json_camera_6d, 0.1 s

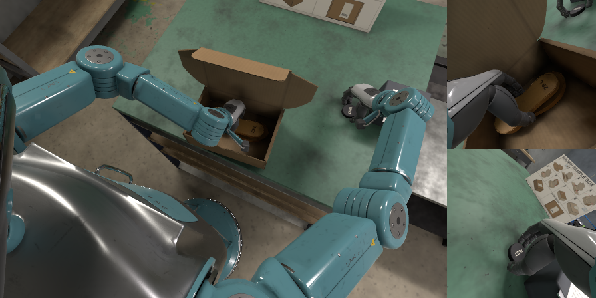R 393 -121 743, 8 33 94, -14 -93 34, 47, tips 15 15 125, 21 77 126, 4 77 125. L 39 -77 740, 9 31 94, -36 90 -26, 49, tips 15 -15 124, 21 -77 125, 5 -81 125. Base. Camera 707, -8 -33 -94
{"right": {"position": [0.393, -0.121, 0.743], "rotation": [-0.986, 0.164, 0.031, -0.145, -0.931, 0.335], "gripper": 0.047, "thumb": [0.015, 0.015, 0.125], "index": [0.021, 0.077, 0.126], "middle": [0.004, 0.077, 0.125]}, "left": {"position": [0.039, -0.077, 0.740], "rotation": [0.930, 0.312, -0.195, -0.356, 0.896, -0.264], "gripper": 0.049, "thumb": [0.015, -0.015, 0.124], "index": [0.021, -0.077, 0.125], "middle": [0.005, -0.081, 0.125]}, "base": [0.000, 0.000, 0.000]}

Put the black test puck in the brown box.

{"right": {"position": [0.394, -0.121, 0.743], "rotation": [-0.986, 0.164, 0.030, -0.145, -0.930, 0.337], "gripper": 0.040, "thumb": [0.015, 0.019, 0.125], "index": [0.021, 0.072, 0.126], "middle": [0.004, 0.072, 0.125]}, "left": {"position": [0.039, -0.077, 0.740], "rotation": [0.930, 0.312, -0.195, -0.356, 0.896, -0.264], "gripper": 0.058, "thumb": [0.015, -0.009, 0.124], "index": [0.021, -0.083, 0.125], "middle": [0.005, -0.087, 0.125]}, "base": [0.000, 0.000, 0.000]}
